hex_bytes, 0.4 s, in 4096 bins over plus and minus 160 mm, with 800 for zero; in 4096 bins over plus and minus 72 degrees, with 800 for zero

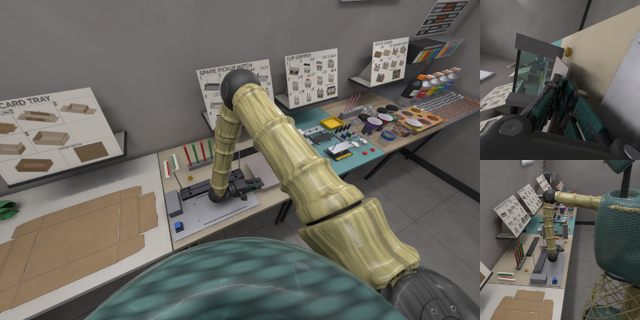R 100 718 478, 90 19 39, -17 98 -8, 7. Base. Head -11 48. Camera 760, 0 74 67, 100 0 0

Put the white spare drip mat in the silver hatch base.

80C65B7B2800800800FFF800800800800800
